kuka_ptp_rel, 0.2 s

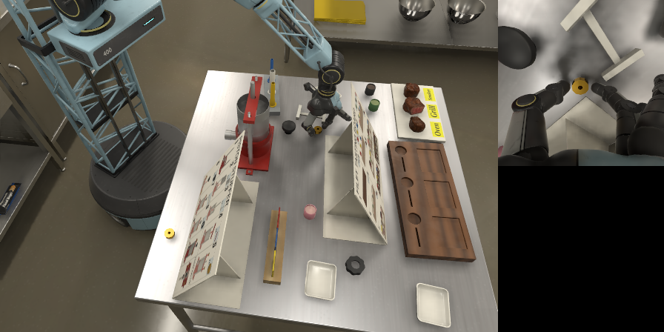R joints -12 67 10 70 -13 44 -40, 844 248 24, -1 0 -100, 43 90 0, 38, tips 0 -32 175, 30 124 157, 0 29 177, -30 120 161. Torso joints 567. Base. Camera 1127 -638 1024, -33 48 -81, 84 54 -2

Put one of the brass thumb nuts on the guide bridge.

PTP_REL {A1 -0.03, A2 0.30, A3 -0.02, A4 -0.24, A5 -0.02, A6 -0.04, A7 0.00}
GRIP(40.7)
